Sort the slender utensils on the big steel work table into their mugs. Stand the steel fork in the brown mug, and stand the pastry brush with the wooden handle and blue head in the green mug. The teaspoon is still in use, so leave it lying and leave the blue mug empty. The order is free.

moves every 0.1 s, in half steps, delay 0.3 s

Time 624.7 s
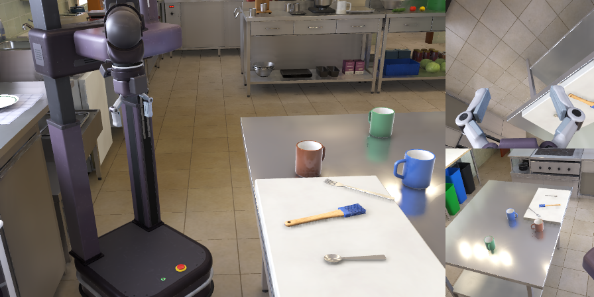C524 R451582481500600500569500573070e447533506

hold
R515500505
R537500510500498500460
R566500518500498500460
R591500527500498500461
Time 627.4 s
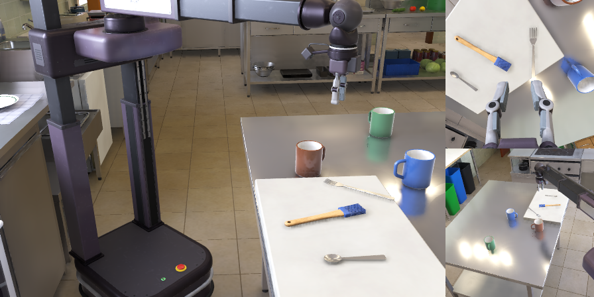C524 R574582516499600500558500581027e554533534

R525500507
R510500502
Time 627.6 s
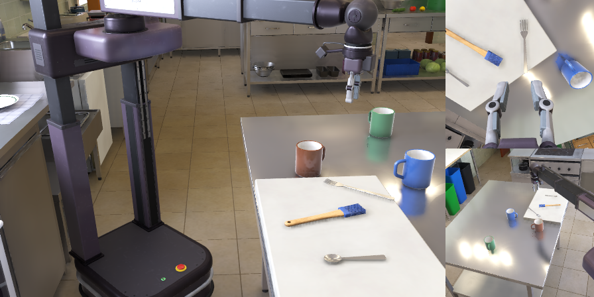C524 R582582519499600500558500582027e562533536

hold
hold
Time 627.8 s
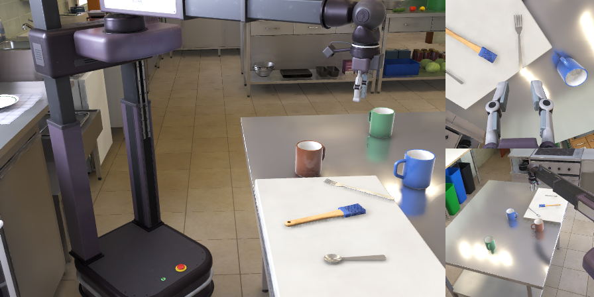C524 R587582520500600500557500582027e567533537

hold
R500506500
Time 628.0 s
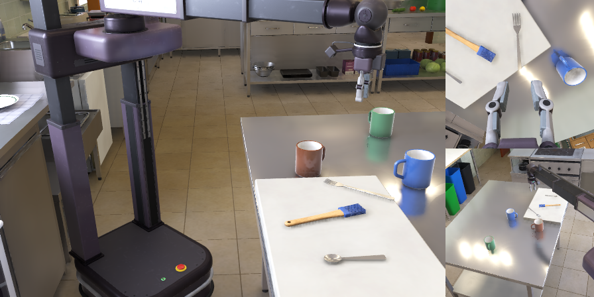C524 R587582520500600500557500582027e568533537

R500516500e500516500
R500526500e500526500
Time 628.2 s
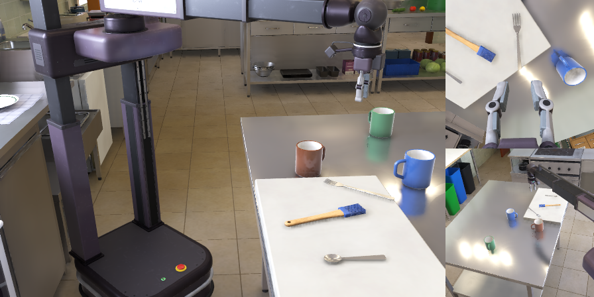C524 R587582520500600500557500582027e568533537

R500534500e500534500
R500544500e500540500
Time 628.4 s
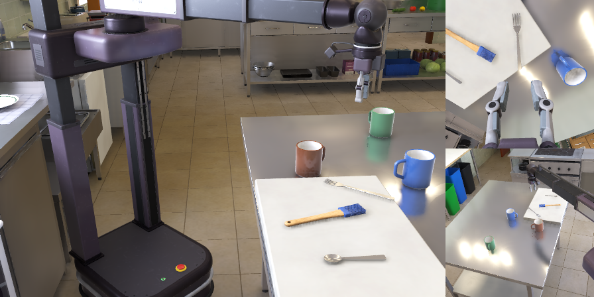C524 R587583520500600500557500582027e568534537

R498552499e500544500
R500558500e500544500
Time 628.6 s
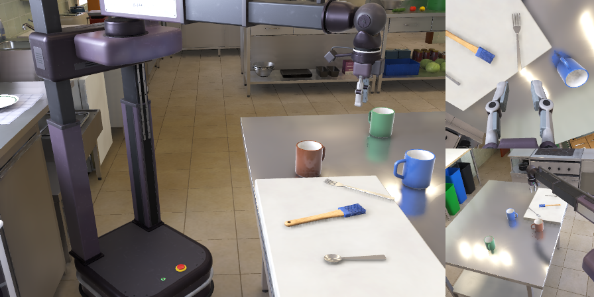C524 R587586520500600500557500582027e568536537

R500558500e500544500
R500556500e500544500
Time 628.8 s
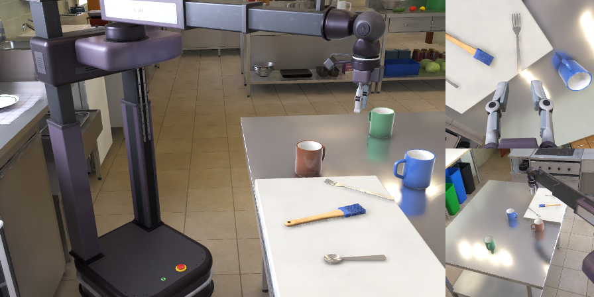C524 R587591520500600500557500582027e568541537

R500558500e500544500
R500556500e500544500
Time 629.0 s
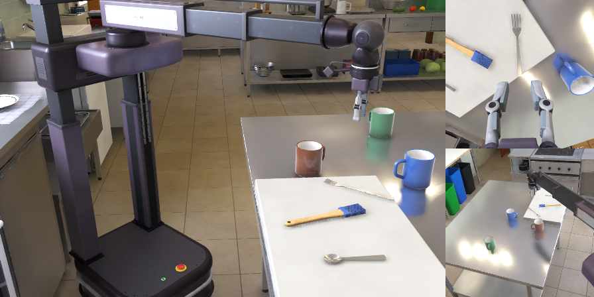C524 R587596520500600500557500582027e568546537

R500556500e500544500
R500556500e500544500
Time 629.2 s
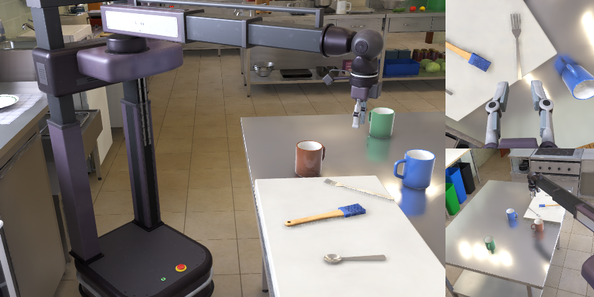C524 R587601520500600500557500582027e568551537

R500556500e500544500
R500558500e500544500
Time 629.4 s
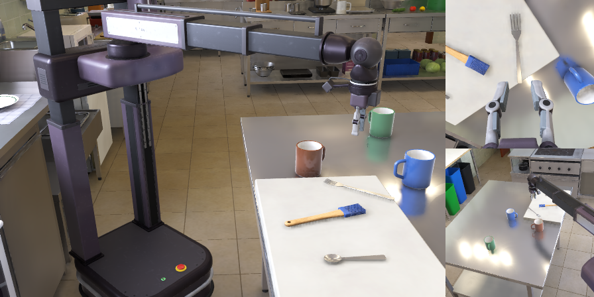C524 R587606520500600500557500582027e568556537

R500558500e500544500
R500556500e500544500
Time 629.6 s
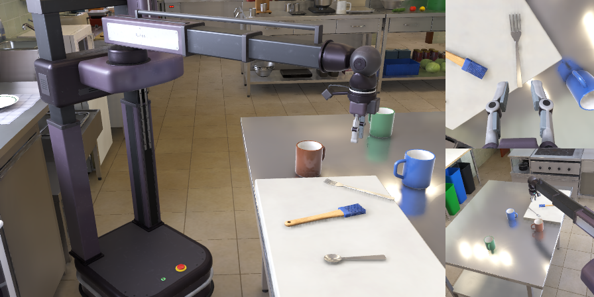C524 R587611520500600500557500582027e568561537

R500556500e500544500
R500556500e500544500
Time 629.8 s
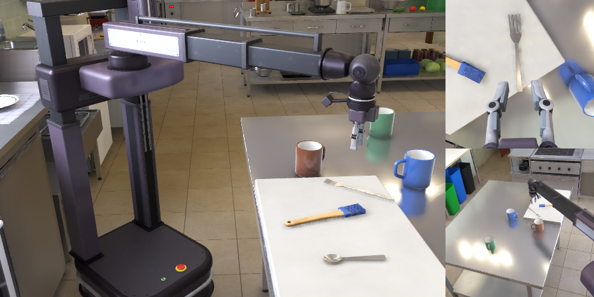C524 R587616520500600500557500582027e568566537

R500558500e500544500
R500558500e500544500
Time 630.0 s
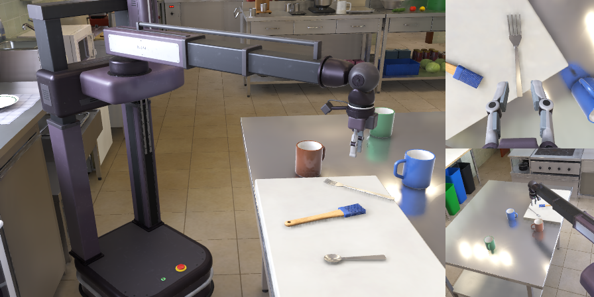C524 R587621520500600500557500582027e568571537

R500556500e500544500
R500554500e500544500
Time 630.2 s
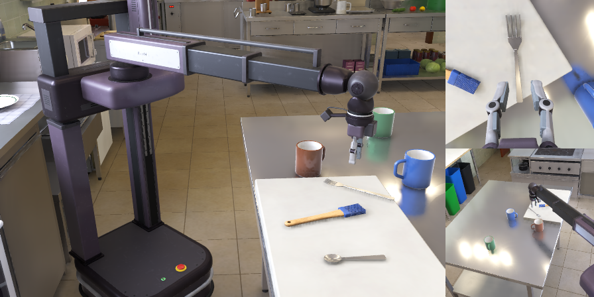C524 R587626520500600500557500582027e568576537

R500548500e500544500
R500538500e500538500
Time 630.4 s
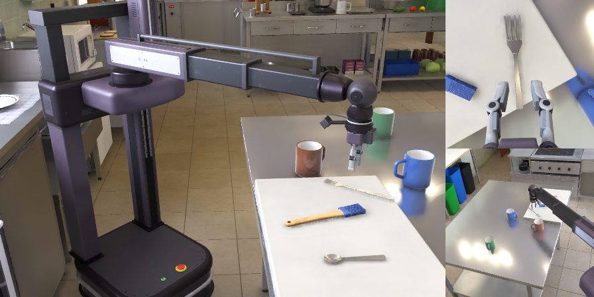C524 R587631520500600500557500582027e568581537

R500522500e500522500
hold
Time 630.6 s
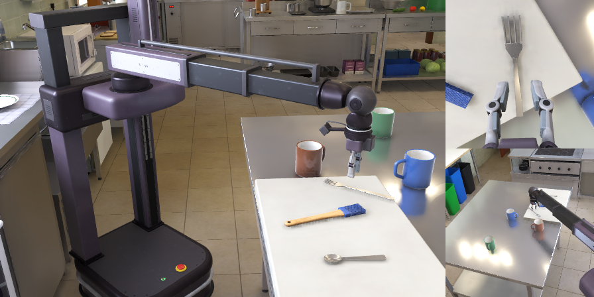C524 R587636520500600500557500582027e568586537

R500500500
hold
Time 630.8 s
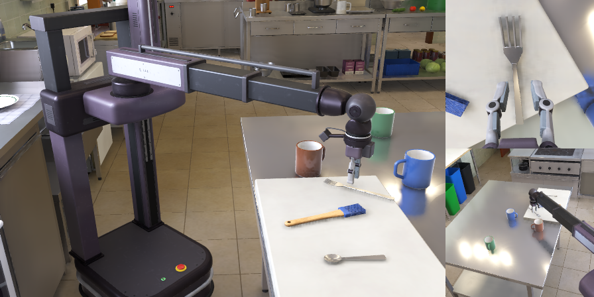C524 R587640520500600500557500582027e568590537

hold
R493500495
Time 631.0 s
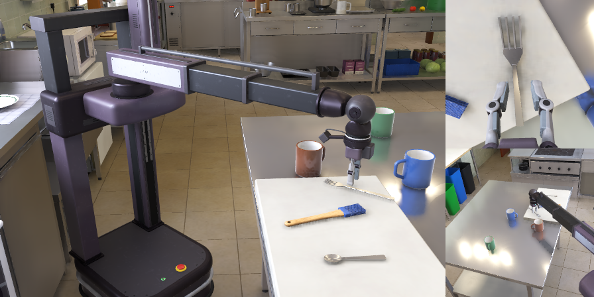C524 R587640520500600500557500582027e568591537

R490500493
R492500494500498500500
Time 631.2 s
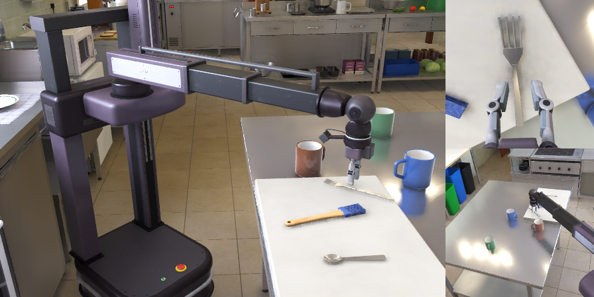C524 R587640520500600500557500582027e568591537

hold
hold
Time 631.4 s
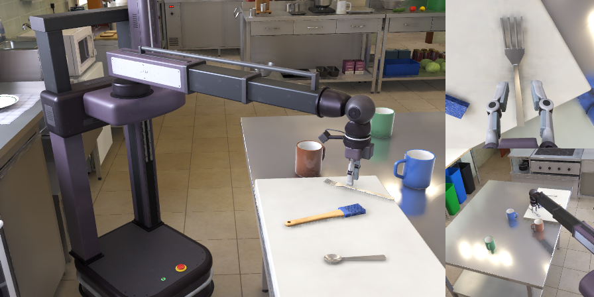C524 R586640520500600500557500582027e568591537

hold
hold
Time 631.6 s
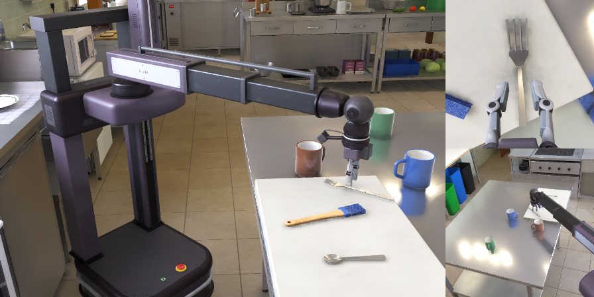C524 R586640519500600500557500582027e567591536

hold
R500504500
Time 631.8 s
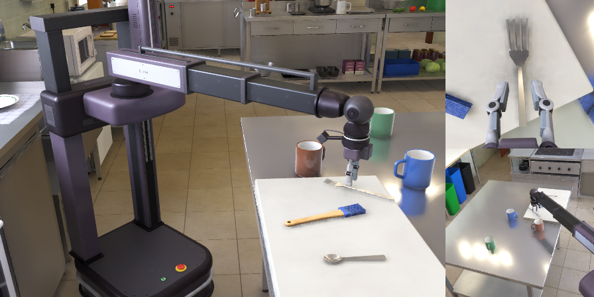C524 R586640519500600500556500583027e567591536

R500506500
R500506500
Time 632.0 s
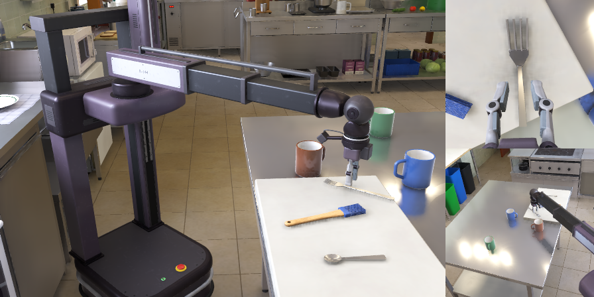C524 R586640519500600500556500583027e567591536

R500506500
R500508500
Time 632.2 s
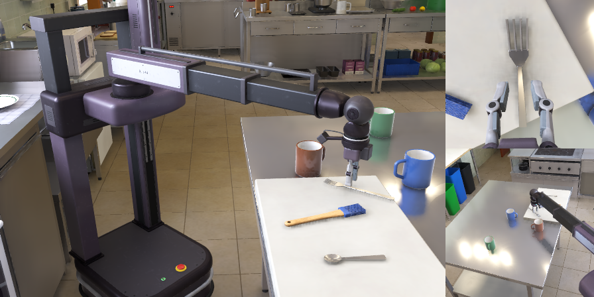C524 R586641519500600500556500583027e567592536

R500508500
R500508500
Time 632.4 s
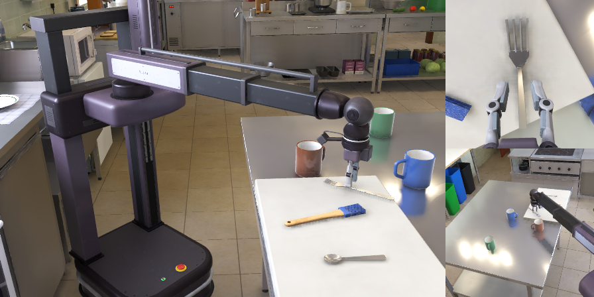C524 R586641519500600500556500583027e567592536

R500510500
R500510500
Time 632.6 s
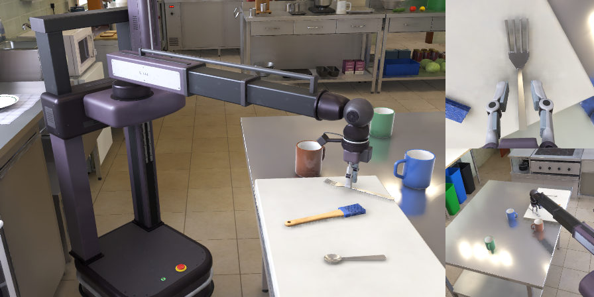C524 R586642519500600500556500583027e567593536

R500508500
R500508500
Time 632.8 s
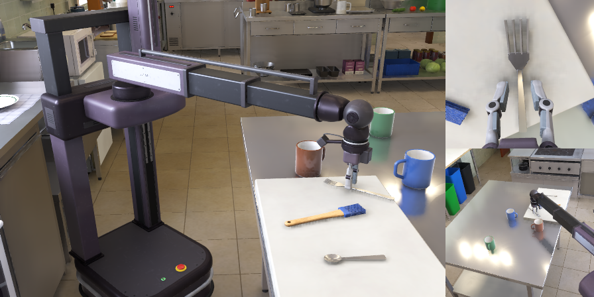C524 R586643519500600500556500583027e567594536

R500508500
R500506500
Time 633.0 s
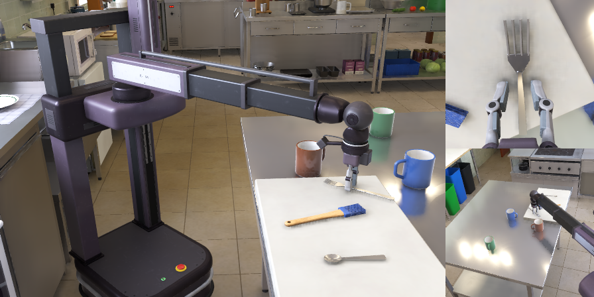C524 R586644519500600500556500583027e567595536

R500500500
hold
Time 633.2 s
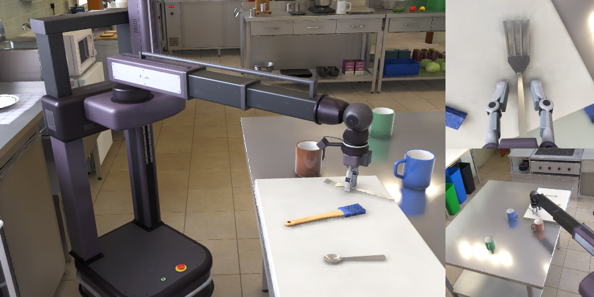C524 R586645519500600500556500583028e567596536

hold
hold
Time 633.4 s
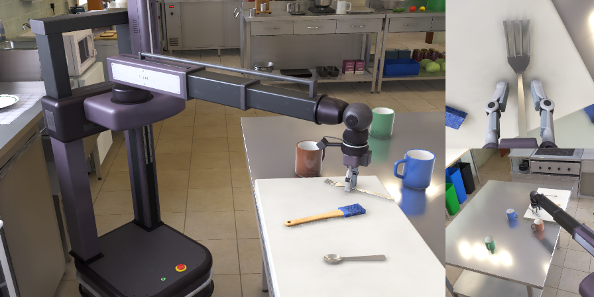C524 R586645519500600500556500583028e567597536

hold
R500500500500500500490
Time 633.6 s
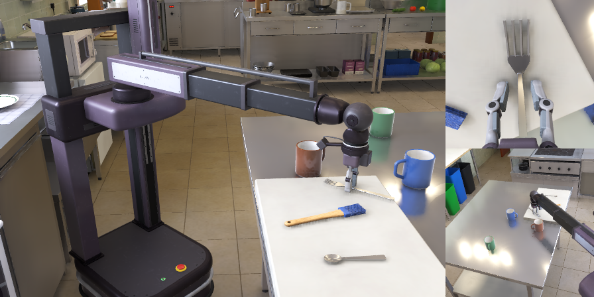C524 R586645519500600500556500583027e567596536

R500500500500500500490
R500500500500500500490
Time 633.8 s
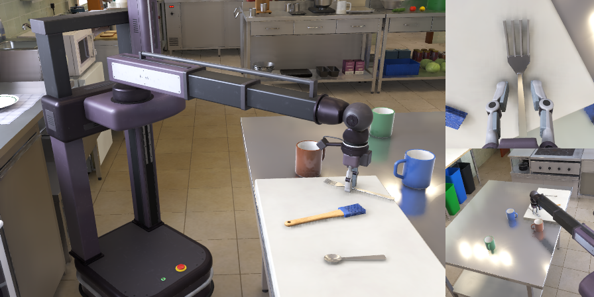C524 R586645519500600500556500583027e567596536

R501500498500500500475
R501502498
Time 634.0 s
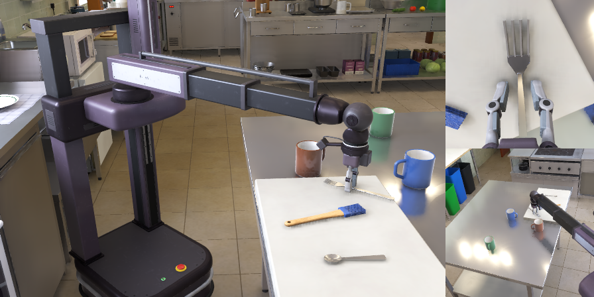C524 R586645519500600500556500583027e567596536

hold
hold
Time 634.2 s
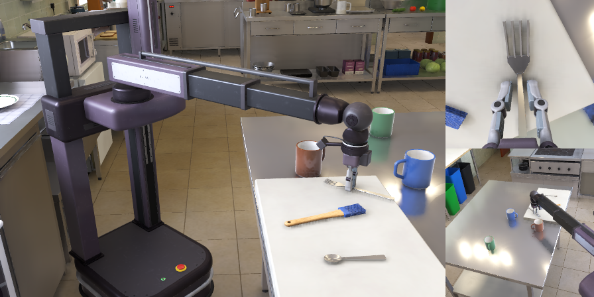C524 R586645519500600500556500583017e567596536

hold
R501498498
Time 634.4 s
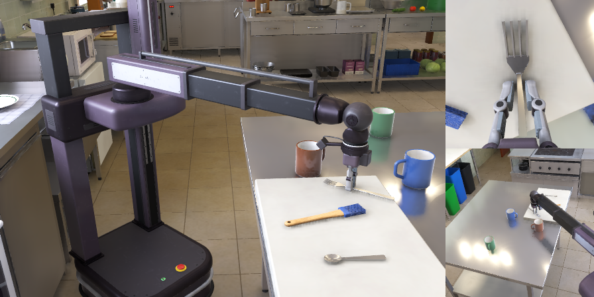C524 R586645519500600500556500583013e567596536

R501486498e500484500
R500466500e500468500
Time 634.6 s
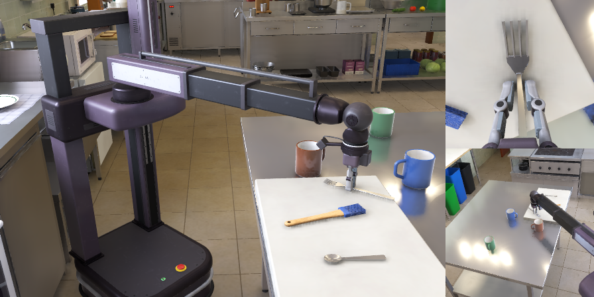C524 R586645519500600500556500583013e567596536

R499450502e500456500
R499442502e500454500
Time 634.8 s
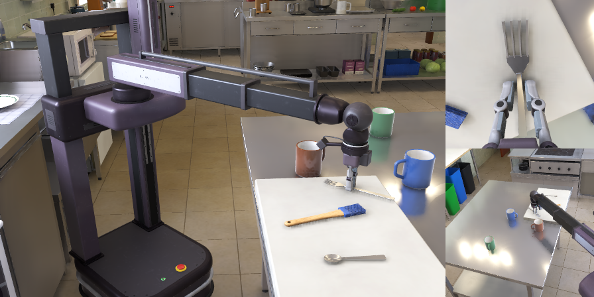C524 R586645519500600500556500583013e567596536

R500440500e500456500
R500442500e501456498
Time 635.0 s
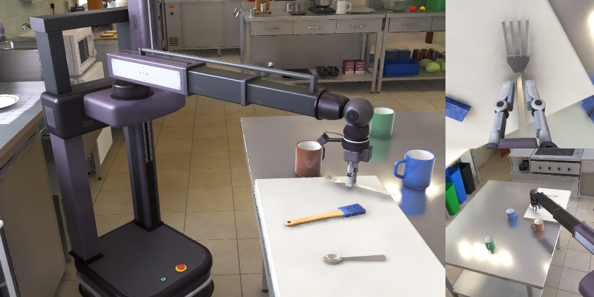C524 R586640519500600500556500583013e567593536

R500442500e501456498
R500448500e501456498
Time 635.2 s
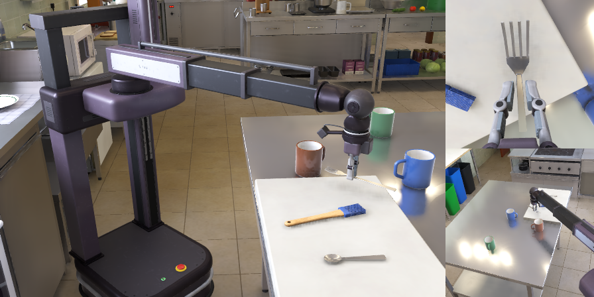C524 R586635519500600500556500583014e566588536

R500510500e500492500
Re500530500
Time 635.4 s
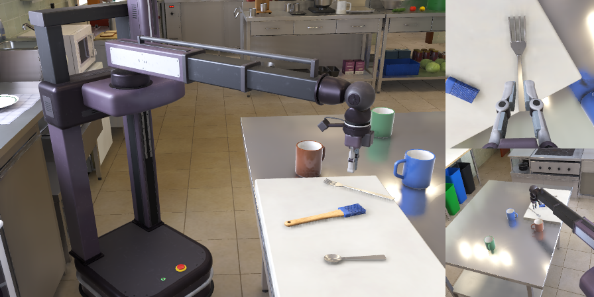C524 R586630519500600500556500583005e566582536

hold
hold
